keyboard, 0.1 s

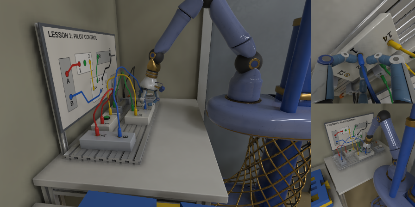R -61 296 845, -25 97 -5, -94 -26 -22, 23, tips 0 -23 132, 15 7 131, -15 9 132. Base. Camera 378, 0 32 95, 100 1 0

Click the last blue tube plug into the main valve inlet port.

> z24 index 1 1 0 middle -1 1 0
